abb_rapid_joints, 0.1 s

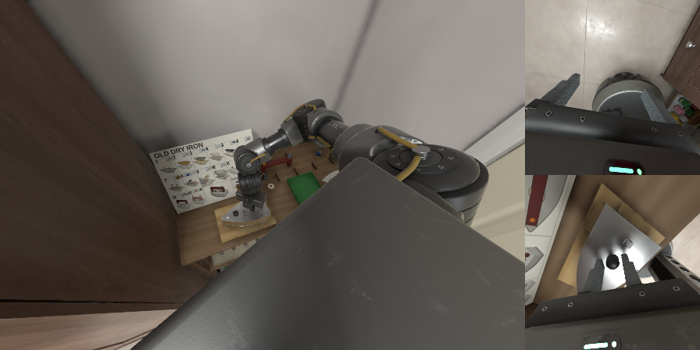R joints 61 35 -101 104 -68 -29 38, 396 -233 880, 1 0 -100, -89 -46 -1, 32. L joints 0 4 129 37 3 -41 118, -57 452 569, 0 0 -100, 93 -36 0, 110. Torso joints 924. Base. Head -40 55. Camera 105 -46 1609, 44 -37 -82, -64 -77 0
T_ROB_R: MoveAbsJ [61.4,34.9,-101.0,104.1,-67.7,-29.3,38.1], vmax, fine, tool0;
T_ROB_R: g_MoveTo 31.7;
T_ROB_L: MoveAbsJ [-0.3,3.8,128.7,37.4,2.7,-40.6,118.2], vmax, fine, tool0;
T_ROB_L: g_MoveTo 110.0;
Set_torso [923.8];
Set_base [0.0,0.0,0.0];
Set_head [-40.0,55.0];

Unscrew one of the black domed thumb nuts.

T_ROB_R: MoveAbsJ [59.2,35.5,-97.1,104.0,-70.2,-29.9,69.5], vmax, fine, tool0;
T_ROB_L: MoveAbsJ [0.0,3.5,128.7,38.4,2.7,-41.2,118.2], vmax, fine, tool0;
Set_torso [922.4];
Set_base [0.1,0.0,0.0];
